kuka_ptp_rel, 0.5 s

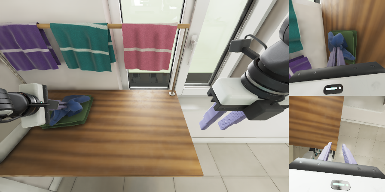R joints 121 57 -93 134 -71 93 -102, 333 -201 192, 17 0 -98, 0 -100 0, 46. L joints 110 83 -115 134 -132 68 -17, 485 364 113, 67 14 -73, -71 -15 -69, 4. Torso joints 272. Base. Head 0 42. Camera 153 0 468, 74 0 -67, 0 -100 0

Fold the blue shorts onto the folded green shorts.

L: PTP_REL {A1 -3.85, A2 2.56, A3 -2.15, A4 0.92, A5 -6.40, A6 -5.04, A7 0.40}
L: GRIP(0.0)
